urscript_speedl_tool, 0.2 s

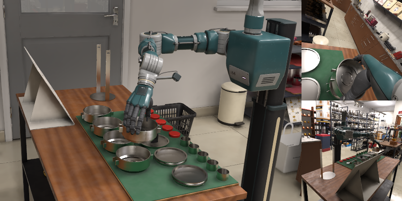R 1 565 1290, -2 100 -5, -29 -5 -95, 96, tips 15 -19 119, 21 114 120, 4 114 122, -13 111 120, -28 104 102. Base. Camera 737, 2 34 94, 100 -5 0

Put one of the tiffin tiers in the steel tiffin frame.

speedl(in_tool([-0.133, -0.190, -0.073, 0.01, -0.01, 0.37]), a=5)
rq_move(0)
set_thumb([0.000, 0.000, 0.000])
set_index([0.000, 0.000, 0.000])
set_middle([0.000, 0.000, 0.000])
set_ring([0.000, 0.000, 0.000])
set_little([0.000, 0.000, 0.000])
set_base([0.000, 0.000, 0.00])
